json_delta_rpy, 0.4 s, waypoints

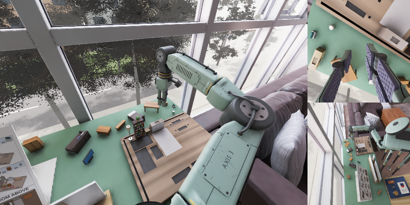R 758 -96 145, -1 0 -100, -83 56 1, 28. Base. Head -4 37. Camera 242 -6 531, 80 -6 -60, -7 -100 0

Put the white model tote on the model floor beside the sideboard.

{"arm": {"position": {"x": 103.1, "y": -87.9, "z": -61.2}, "rotation": {"roll": -0.4, "pitch": -0.6, "yaw": -28.0}}, "base": {"forward": -0.1, "left": -0.1, "turn_left": 0.0}}
